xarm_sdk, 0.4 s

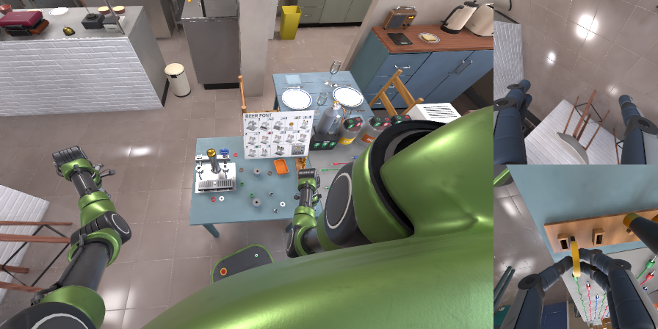R 244 -484 851, -7 -35 -93, 92 -38 8, 4, tips 0 -11 145, 12 10 146, -12 10 147. L 688 442 1044, 45 16 -88, -89 4 -45, 126, tips 0 75 145, 12 -74 147, -12 -74 147. Base. Head -23 60. Camera 95 -26 1819, 46 -20 -87, -40 -92 0
right.set_servo_cartesian([244.0, -484.3, 850.6, 175.2, 20.5, 65.7])
right.set_gripper_position(25)
right.move_thumb(0.0, -10.9, 145.2)
right.move_index(11.5, 10.1, 146.5)
right.move_middle(-11.5, 9.8, 146.8)
left.set_servo_cartesian([687.9, 442.2, 1044.3, -153.0, 9.4, -87.7])
left.set_gripper_position(850)
left.move_thumb(0.0, 75.2, 145.4)
left.move_index(11.5, -74.1, 146.5)
left.move_middle(-11.5, -74.1, 146.5)
base.move(0.0, 0.0, 0.0)
head.move(-23.5, 60.0)

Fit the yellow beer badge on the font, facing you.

right.set_servo_cartesian([246.1, -481.9, 871.6, 175.3, 20.5, 70.2])
right.set_gripper_position(0)
right.move_thumb(0.0, -2.0, 142.1)
right.move_index(11.5, 3.1, 143.5)
right.move_middle(-11.5, 3.3, 144.6)
left.set_servo_cartesian([687.9, 442.2, 1044.2, -153.0, 9.4, -87.8])
base.move(0.1, 0.0, 0.0)
